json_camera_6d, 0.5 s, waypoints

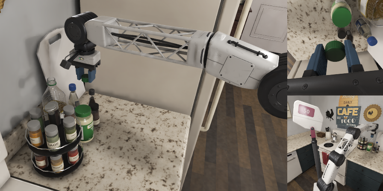R -216 -72 909, -9 81 57, -96 -23 18, 35. Camera 816, 9 -81 -58
{"arm": {"position": [-0.216, -0.072, 0.909], "rotation": [-0.282, 0.532, -0.799, -0.955, -0.233, 0.182], "gripper": 0.035}}

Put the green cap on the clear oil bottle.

{"arm": {"position": [-0.331, -0.092, 0.929], "rotation": [-0.089, 0.569, -0.817, -0.992, -0.125, 0.020], "gripper": 0.026}}
